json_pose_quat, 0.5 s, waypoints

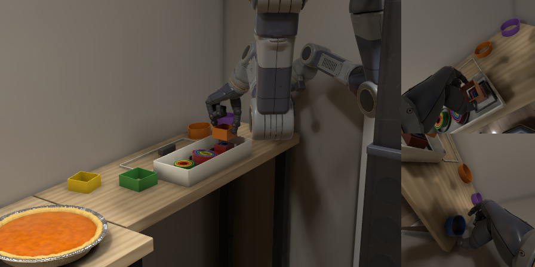R 395 -378 60, 10 -32 -94, 95 30 0, 43, tips 15 7 124, 15 87 125, 7 43 74, -10 40 66, -22 39 60. L 418 -120 85, -1 0 -100, -100 4 1, 29, tips 15 -17 124, 15 -76 125, 6 -45 62, -10 -42 56, -22 -42 51. Base. Camera -519 1290 611, 56 -77 -31, -81 -58 -1
{"right": {"position": [0.395, -0.378, 0.060], "rotation": [0.138, 0.581, 0.796, -0.100], "gripper": 0.043, "thumb": [0.015, 0.007, 0.124], "index": [0.015, 0.087, 0.125], "middle": [0.007, 0.043, 0.074], "ring": [-0.010, 0.040, 0.066], "little": [-0.022, 0.039, 0.060]}, "left": {"position": [0.418, -0.120, 0.085], "rotation": [0.002, 0.694, -0.720, -0.004], "gripper": 0.029, "thumb": [0.015, -0.017, 0.124], "index": [0.015, -0.076, 0.125], "middle": [0.006, -0.045, 0.062], "ring": [-0.010, -0.042, 0.056], "little": [-0.022, -0.042, 0.051]}, "base": [0.000, 0.000, 0.000]}

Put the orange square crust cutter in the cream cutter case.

{"right": {"position": [0.395, -0.378, 0.056], "rotation": [0.139, 0.581, 0.796, -0.101], "thumb": [0.015, 0.006, 0.124], "little": [-0.021, 0.039, 0.059]}, "left": {"position": [0.419, -0.122, 0.083], "rotation": [0.003, 0.693, -0.720, -0.002], "gripper": 0.014, "thumb": [0.015, -0.029, 0.122], "index": [0.016, -0.064, 0.123], "middle": [0.007, -0.044, 0.063]}}
